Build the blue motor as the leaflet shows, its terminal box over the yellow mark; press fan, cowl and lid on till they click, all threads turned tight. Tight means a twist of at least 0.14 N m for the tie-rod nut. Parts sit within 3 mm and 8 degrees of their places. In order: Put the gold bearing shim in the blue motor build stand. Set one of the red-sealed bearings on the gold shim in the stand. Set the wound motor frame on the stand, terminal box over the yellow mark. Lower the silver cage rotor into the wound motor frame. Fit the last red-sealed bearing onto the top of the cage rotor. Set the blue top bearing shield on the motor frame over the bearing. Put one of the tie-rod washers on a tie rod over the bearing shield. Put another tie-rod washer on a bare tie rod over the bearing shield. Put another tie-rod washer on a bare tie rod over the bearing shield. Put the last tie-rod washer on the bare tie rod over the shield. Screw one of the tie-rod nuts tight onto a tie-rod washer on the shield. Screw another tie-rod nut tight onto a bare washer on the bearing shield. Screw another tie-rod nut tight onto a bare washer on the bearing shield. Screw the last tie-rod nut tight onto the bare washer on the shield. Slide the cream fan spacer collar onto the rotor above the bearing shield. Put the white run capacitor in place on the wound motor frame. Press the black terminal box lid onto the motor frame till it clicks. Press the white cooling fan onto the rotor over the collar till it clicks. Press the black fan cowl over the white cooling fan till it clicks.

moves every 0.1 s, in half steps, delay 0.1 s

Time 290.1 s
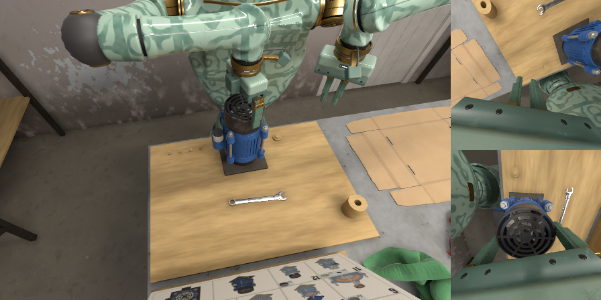C554 R511614363501600499544499410110e438558356 L564608367500600499411501546016e632547394

hold
hold
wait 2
R498472504
R496444500
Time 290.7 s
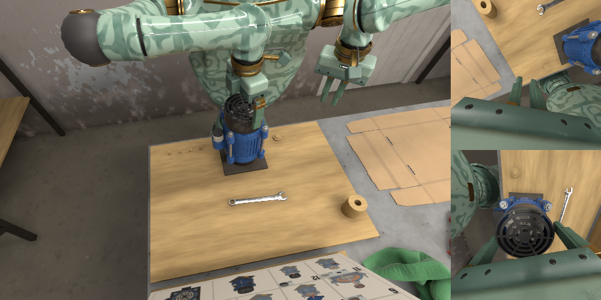C554 R510611363501600499544499410110e438557356 L564608367500600499411501546016e632547394

R478436480
R455446457
R432470434
R419494420
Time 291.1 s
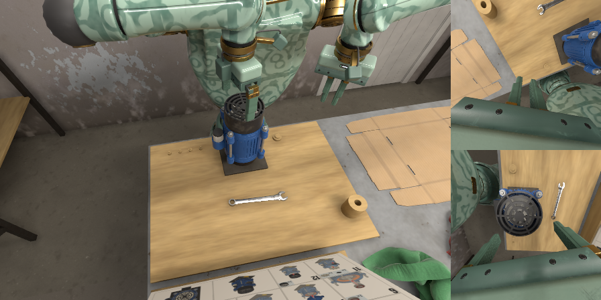C554 R502600355501600499544499410110e429551361 L564608367500600499411501546016e632547394

R416508416
R416518416
R418526417
R421530421
